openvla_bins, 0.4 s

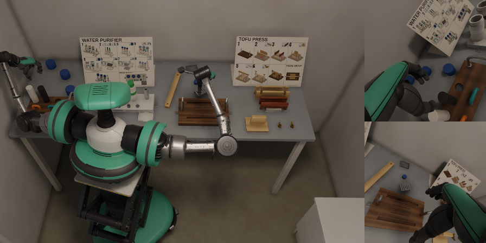R 100 -176 1655, -1 59 80, 28 -77 57, 96, tips 15 -12 123, 21 106 124, 4 106 125, -13 107 122, -28 104 102. L -791 -251 1784, 0 61 80, -53 67 -51, 46, tips 15 -16 124, 24 -78 125, 6 -77 125, -10 -40 66, -22 -39 60. Base. Camera 1533, 1 -59 -80

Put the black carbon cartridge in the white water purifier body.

128 128 128 128 128 128 255 128 128 128 128 128 128 128 128 128 128 128 128 128 128 128 129 135 138 129 127 127 122 128 128 128 128 128 128 128 128 128 128 128 128 128 128 128 128 128 128
